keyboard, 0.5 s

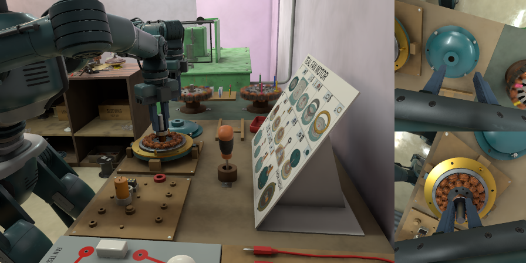R -117 297 825, 0 100 0, 79 0 61, 21. L -85 269 1043, 0 100 0, 14 0 99, 54. Base. Camera 386, -2 36 93, 100 5 0

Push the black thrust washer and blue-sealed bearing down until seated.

R> f9
